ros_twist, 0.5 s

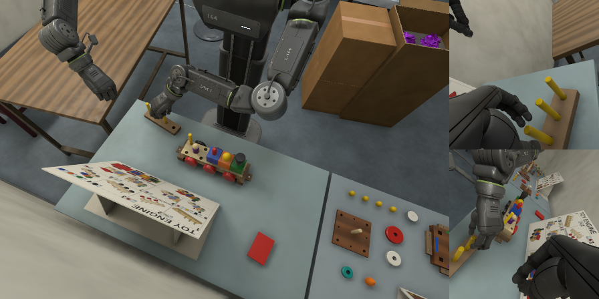R 452 -270 207, 0 0 -100, 26 97 0, 0, tips 8 38 101, 18 39 105, 6 37 57, -8 34 51, -18 33 46. L 372 -159 82, 0 0 -100, -71 71 0, 26, tips 12 -20 104, 20 -58 105, 5 -59 106, -8 -34 56, -18 -33 50. Base. Camera 780 215 801, -44 -12 -89, -38 92 6

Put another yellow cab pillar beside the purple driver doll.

right_twist: {linear: {x: 0.000, y: 0.000, z: 0.000}, angular: {x: 0.00, y: 0.00, z: 0.00}}
right_gripper: {position: 0.000}
right_thumb: {thumb_x: 0.000, thumb_y: 0.000, thumb_z: 0.000}
right_index: {index_x: 0.000, index_y: 0.000, index_z: 0.000}
right_middle: {middle_x: 0.000, middle_y: 0.000, middle_z: 0.000}
right_ring: {ring_x: 0.000, ring_y: 0.000, ring_z: 0.000}
right_little: {little_x: 0.000, little_y: 0.000, little_z: 0.000}
left_twist: {linear: {x: 0.000, y: -0.001, z: -0.009}, angular: {x: 0.02, y: 0.00, z: 0.00}}
left_gripper: {position: 0.022}
left_thumb: {thumb_x: 0.000, thumb_y: -0.006, thumb_z: 0.000}
left_index: {index_x: 0.000, index_y: 0.006, index_z: 0.000}
left_middle: {middle_x: 0.000, middle_y: 0.008, middle_z: 0.000}
left_ring: {ring_x: 0.000, ring_y: 0.000, ring_z: 0.000}
left_little: {little_x: 0.000, little_y: 0.000, little_z: 0.000}
cmd_vel: {linear: {x: 0.000, y: 0.000}, angular: {z: 0.000}}
